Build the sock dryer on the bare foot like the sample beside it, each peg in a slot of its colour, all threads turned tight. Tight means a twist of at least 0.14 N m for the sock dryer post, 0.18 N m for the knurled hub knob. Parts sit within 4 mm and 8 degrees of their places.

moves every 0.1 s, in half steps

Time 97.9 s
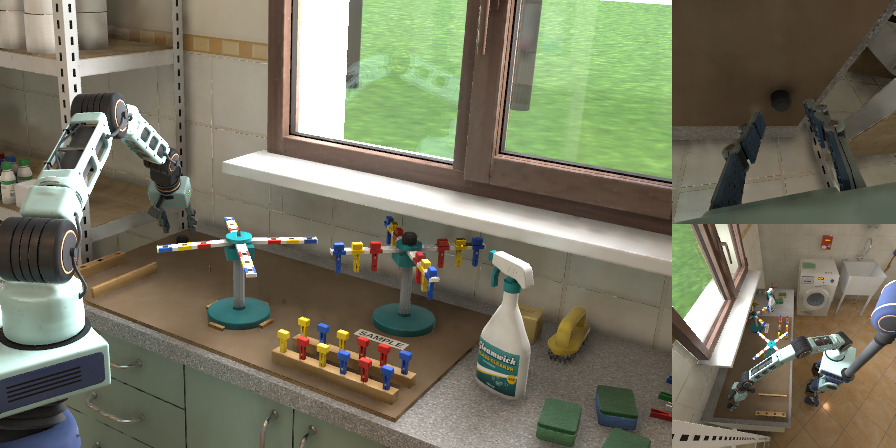C519 R398682750502582557400500503058e385584633

R506542527
R503530521
R501516511
hold
hold
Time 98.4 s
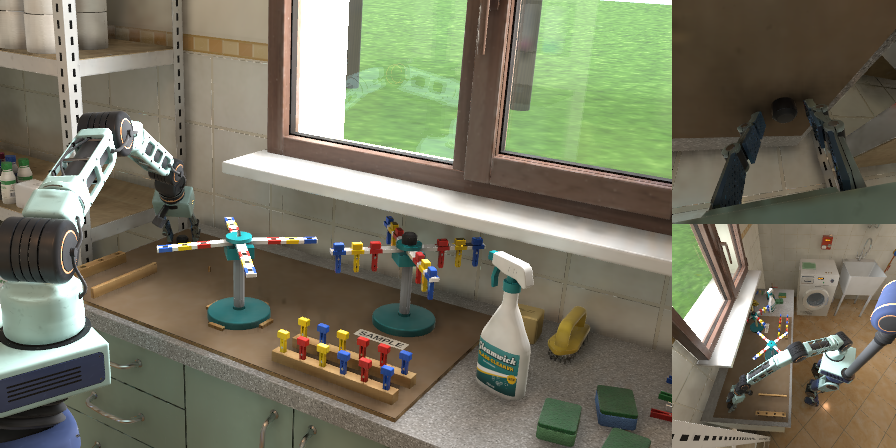C519 R399689754502582557400500503058e386592636

R498500501500500500460
R498500501500500500460
R500500500500500500460
R500498500500500500460
R500500500500500500466
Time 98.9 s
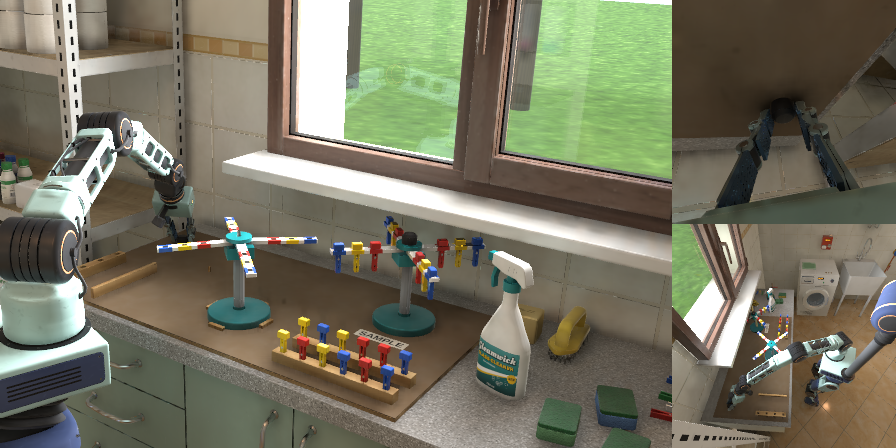C519 R399689755502582557400499503033e386592636

hold
R500496500
R503472496
R506444490e490460485
R517424468e495430471
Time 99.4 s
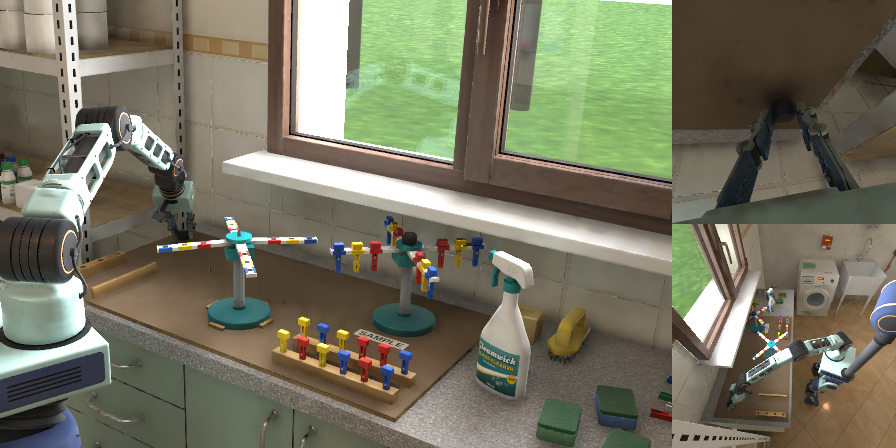C519 R400683754502582558400500503033e385588635

R525422443e510408456
R537424427e521402443
R538434420e525410438
R540442416497500499500e528416434
R542446415e528426432
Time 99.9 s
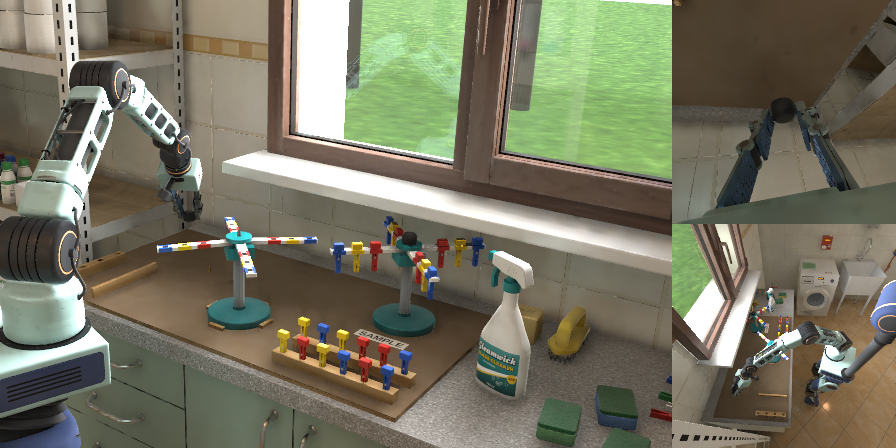C519 R409663734502581558400500504033e390563619

R543450412e528434427
R544452410e526438426
R544454410e523444426
R544456410e521450422
R545460409e516456422
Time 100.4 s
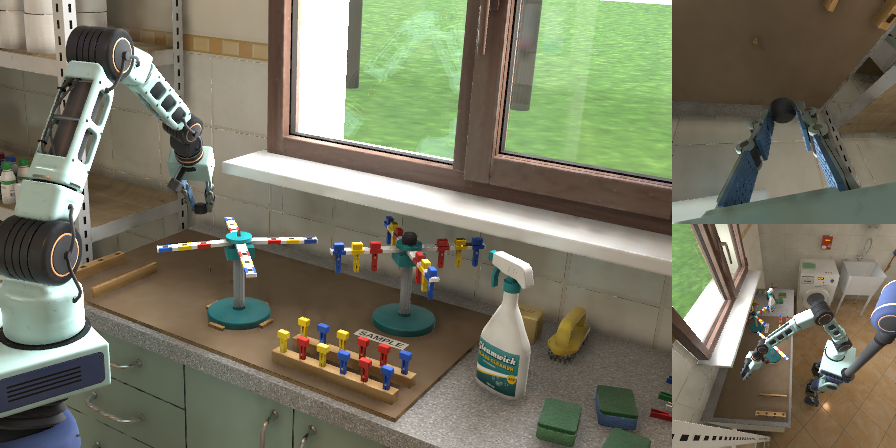C519 R420650710502582558400500504033e397546598

R547460408
R548460405
R546462406
R546464406
R548466405
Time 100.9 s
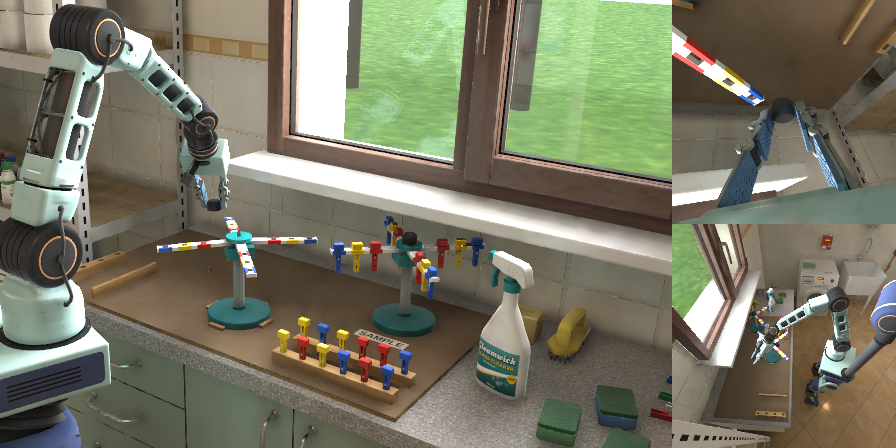C519 R433640684502582558400500504033e398536577

R550470404
R548472405
R547474403
R547480403
R545490411
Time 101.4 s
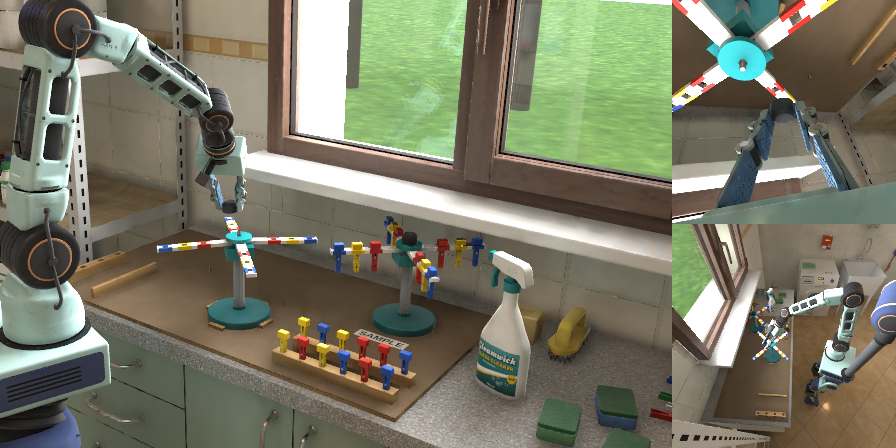C519 R446632658502582558400500504033e391532561

R541504425
R526520451
R512532480500500500500
R504526495
hold
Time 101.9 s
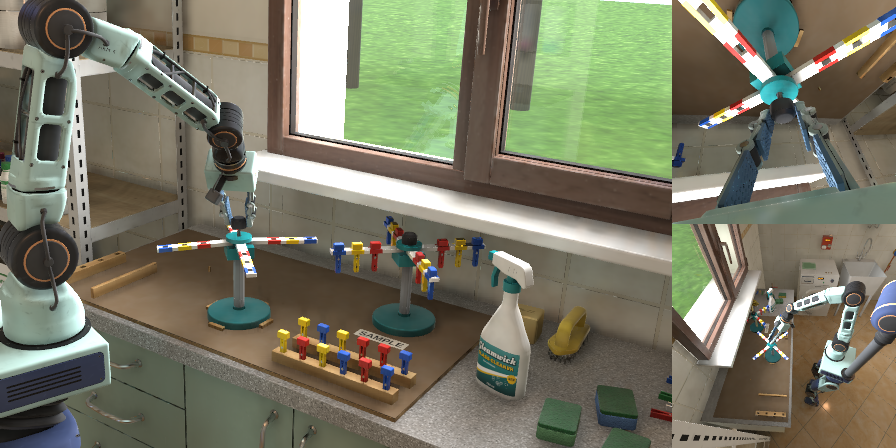C519 R452637646502582558400500504033e392532560

hold
hold
hold
hold
R500508500
R499516498
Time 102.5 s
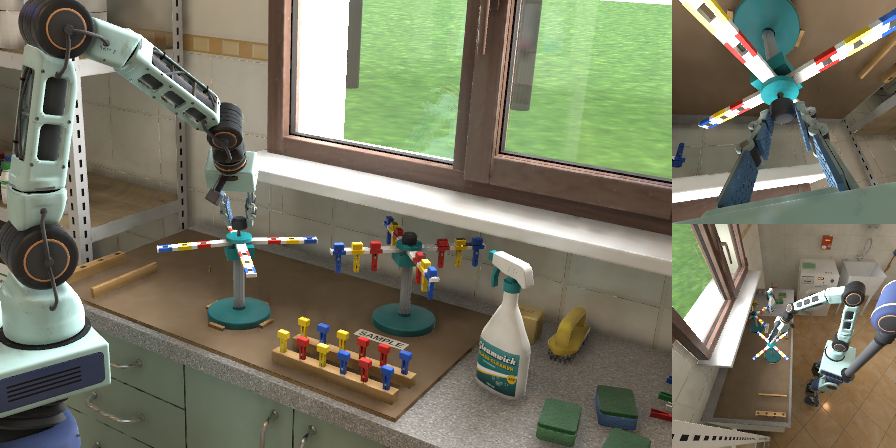C519 R451637646502582557400500504033e392532560

R501520497
R502520499
R500512500
R500504500499500498500
hold
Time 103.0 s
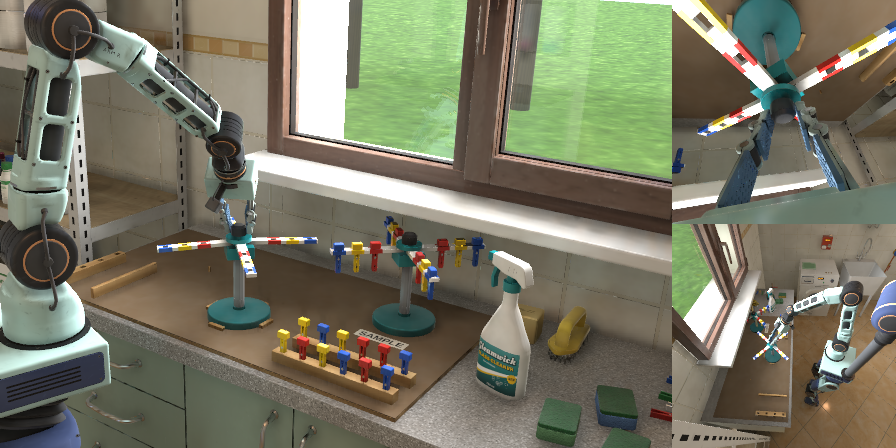C519 R451640646502582558400500504033e394533561

hold
R502504499500500500517
hold
R501502502
hold
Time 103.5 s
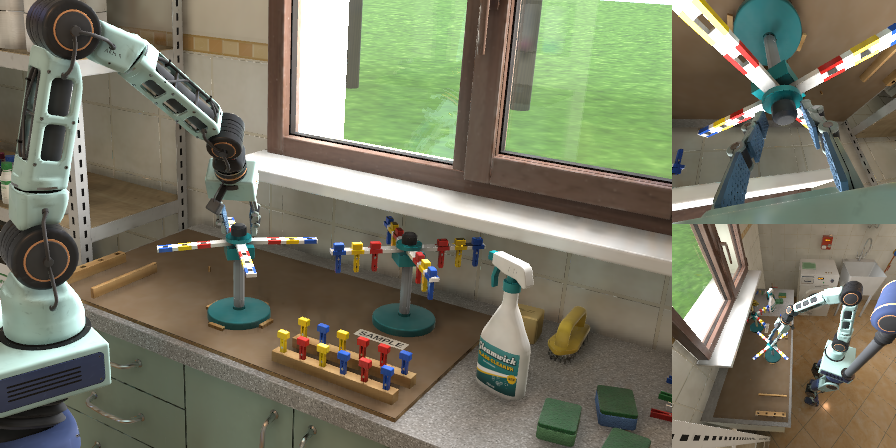C519 R452641646502582558400499504050e394533561

hold
hold
R501498502492478498500
R505498504479436496500
R509500504470408491500
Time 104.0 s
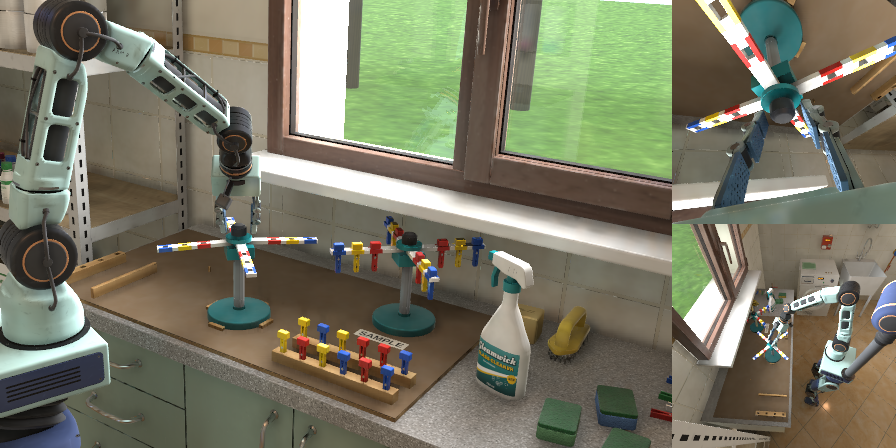C519 R451640647492586551402501482050e399534565

R508502502468400488500
R502500503471402482500
R499500503476402477500
R497502504482400471500
R497502502487400468500e489506529
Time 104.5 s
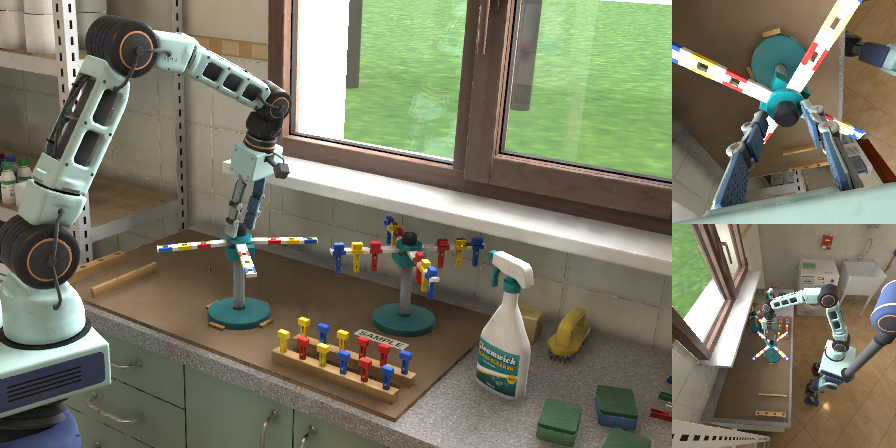C519 R453641648480598510458500409050e412541579

R496500500493402467500
R495502498499400469500
R496502497504402479500
R497500499504400491500
R500500500501424497500
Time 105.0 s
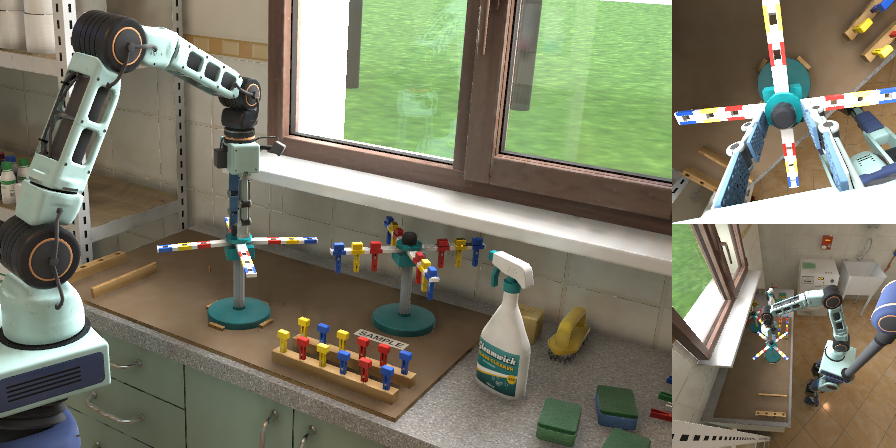C519 R451641647500600500549500413050e407539578

R500500500500464500500
hold
hold
hold
R502500499500500500460
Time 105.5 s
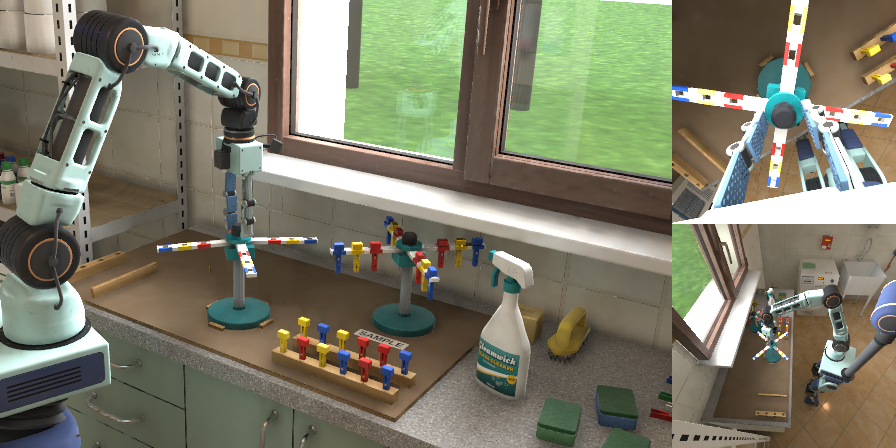C519 R451641648500600500563500422050e408539578

R500500500500500500460
R500500500500502500460
R500500500500500500460
R502500499500500500500
hold
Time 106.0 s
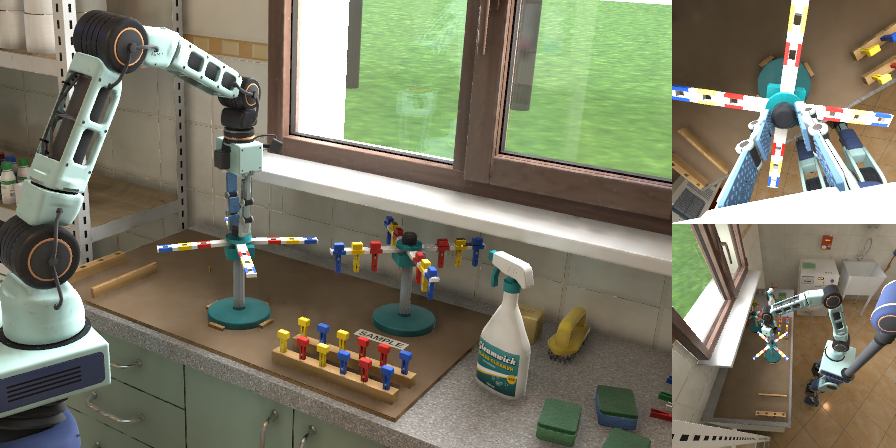C519 R451641648500600500563500422033e408539578

R500500500500528500500
R500500500500574500500
R500500500500606500500
R500500500500618500500
R500500500500620500500
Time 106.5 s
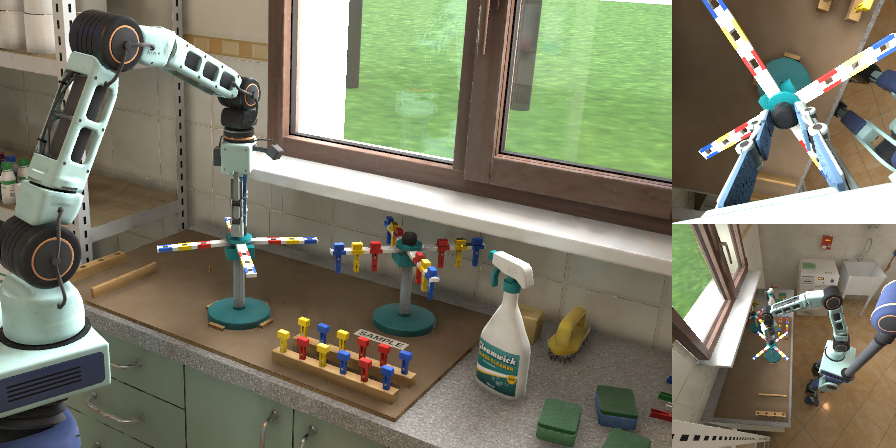C519 R451641647500600500487500401033e406539579

R500500500500620500500
R500500500498620501500
R500500500498620501500
R500500500500618500500
R500500500500618500500e484500513
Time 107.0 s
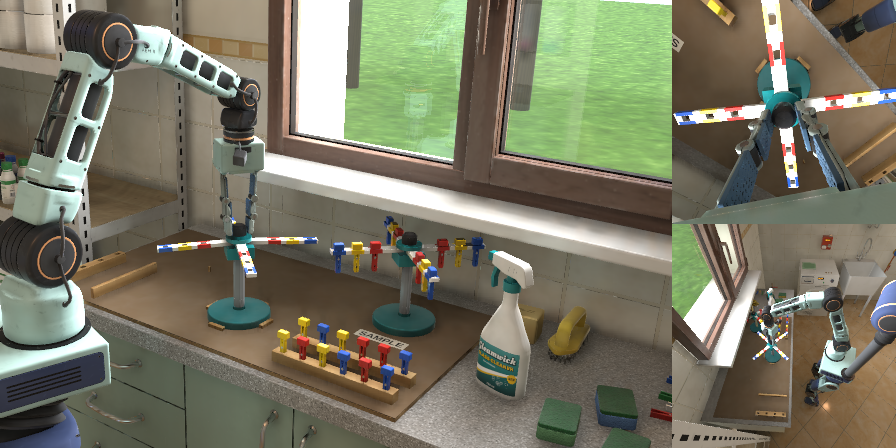C519 R451641647500600500404500470033e402539581

R501500502498620501500
R501500502498618501500
R502502499500620500500
R502502499500618500500
R501502502500620500500
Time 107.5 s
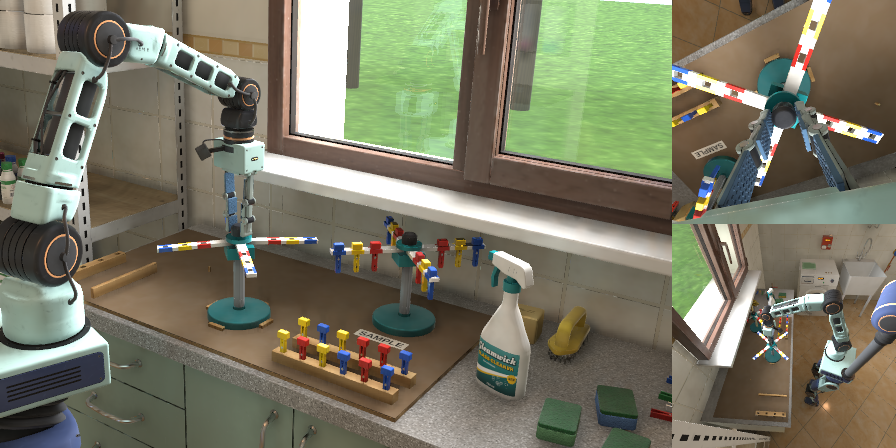C519 R451641647500600500432500573033e399539584

R501502502500620500500
R502502499500618500500
R502502499500620500500
R503502501500622500500
R503502501500620500500e482504517
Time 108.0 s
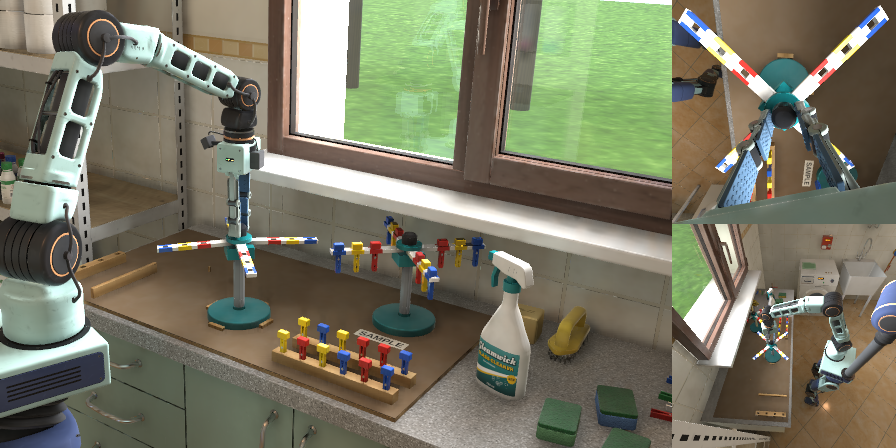C519 R451641648500600500537500593033e396540587

R502502499500620500500
R502502499500618500500
R502502499498620501500
R502502499498620501500
R500502500498620501500
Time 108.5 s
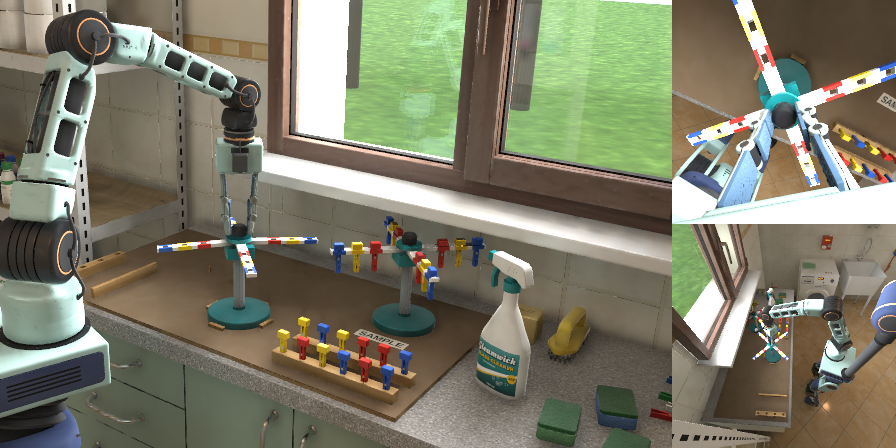C519 R451641648500600500600500507033e391541591

R500502500498618501500
R500502500498604501500
R500502500498576501500
R502502499500556500500
R502502499500548500500e482512521
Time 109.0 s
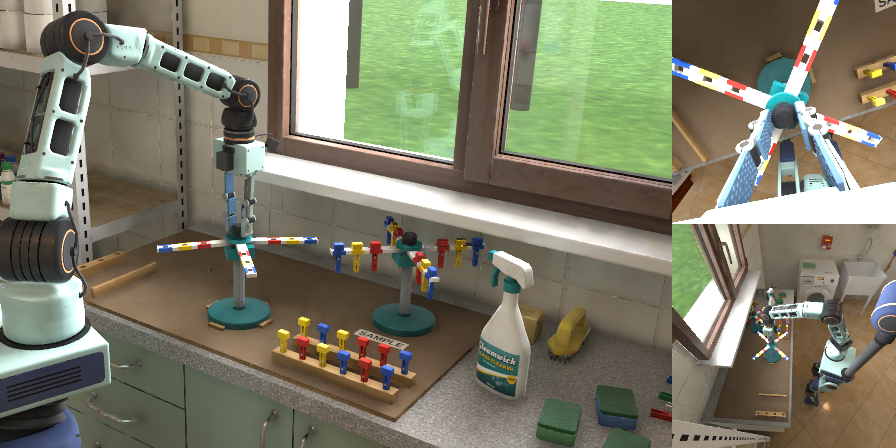C519 R451641647500600500576500435033e388542594

R502504499498548501500e461526545
R500504500500536500500e458528548
R500502500500516500500
hold
hold
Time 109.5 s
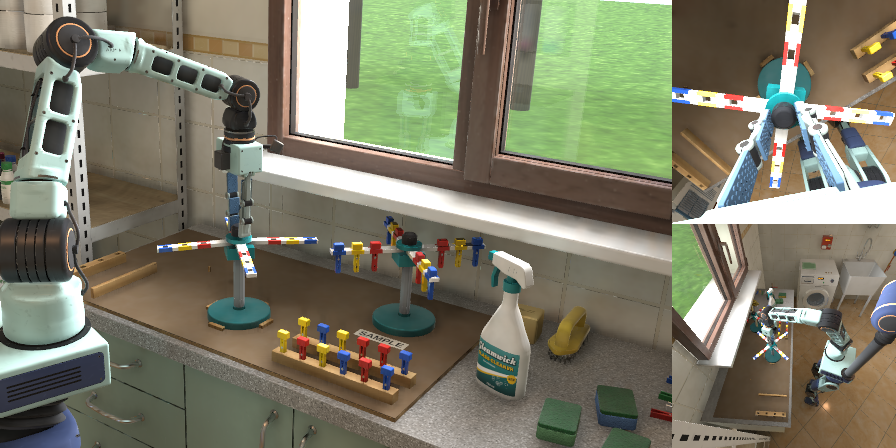C519 R451641647500600500561500421033e381546601

R500502500500500500513
hold
hold
hold
R501500502500488500500
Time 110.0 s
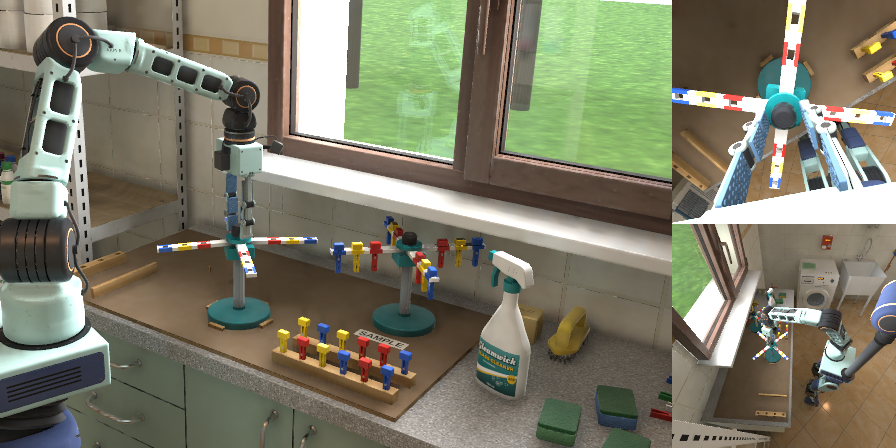C519 R451641647500600500562500421046e381546601

R501500502500448500500
R500500500500408500500
R501500497502390499500
R500500500502388499500
R500498500500386500500
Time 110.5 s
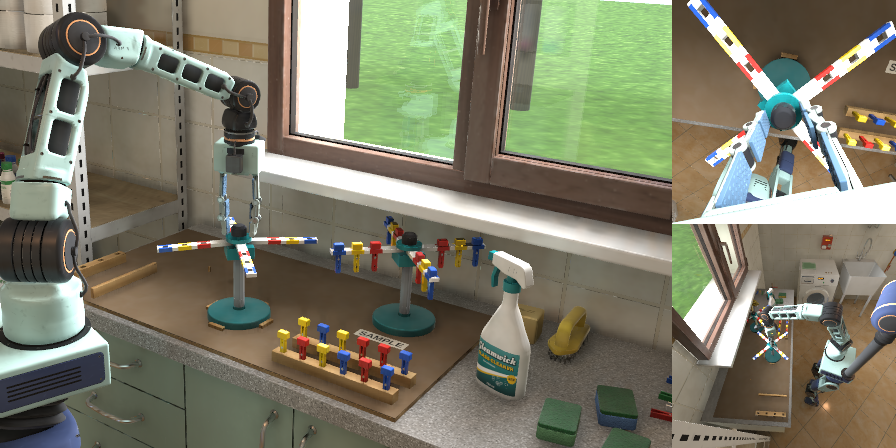C519 R452641648500600500600500498046e386543596

R500498500500388500500
R500500500500388500500
R500500500502388499500
R500500500503388501500
R499500498501388502500
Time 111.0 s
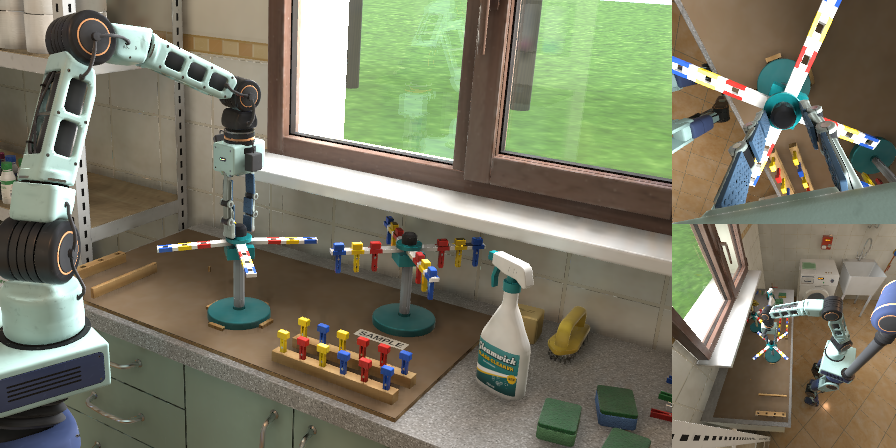C519 R452641647500600500550500586046e391541591

R500500500500388500500e511498491
R500500500500388500500
R500500500500386500500
R500500500502388499500
R500500500502388499500
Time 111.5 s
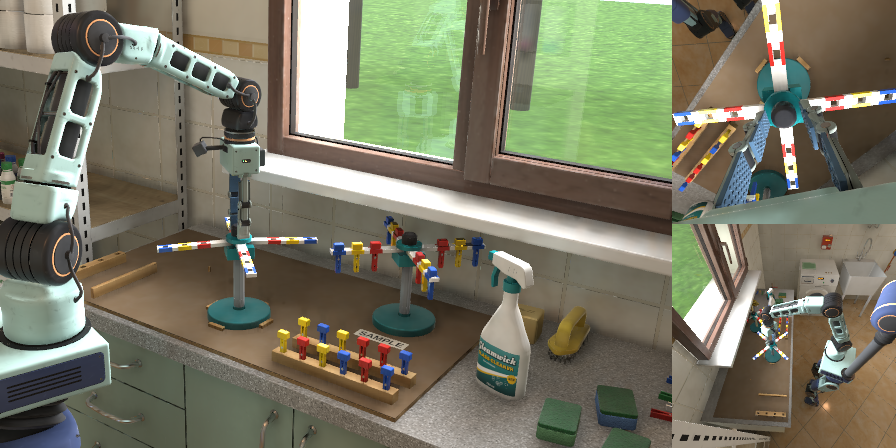C519 R452641648500600500449500586046e395540588

R500500500500388500500
R500500500500388500500
R500500500500388500500
R500500500500388500500
R500498500502388499500
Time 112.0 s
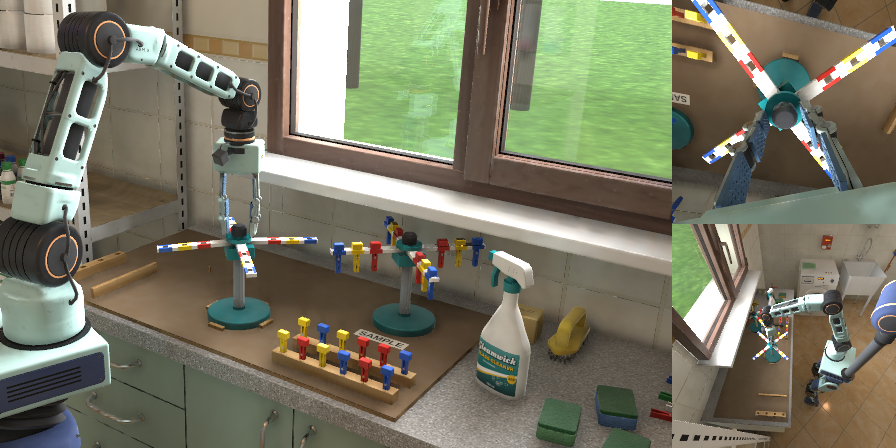C519 R452641648500600500400500497046e399540585

R500500500502388499500
R500500500500388500500e507500496
R500500500500388500500
R498500501500388500500
R500500500500388500500
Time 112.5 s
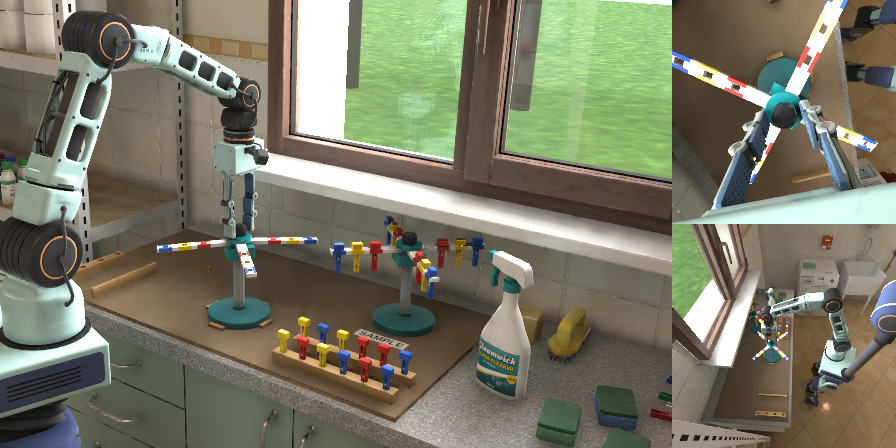C519 R451641648500600500453500412046e401539582

R500500500500388500500
R500500500500388500500
R500500500500388500500
R500500500500388500500
R500500500501398502500
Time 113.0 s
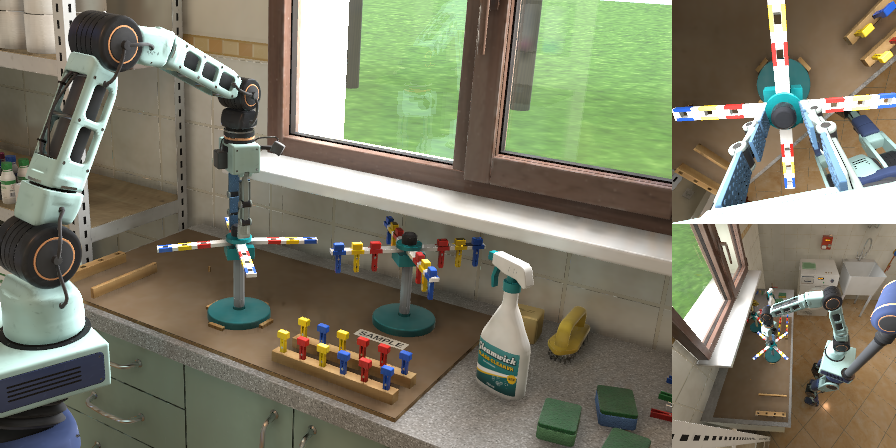C519 R451641648500600499554500416046e405539580

R500500500503440501500
R500500500502482499500
hold
R500500500500500500500
hold
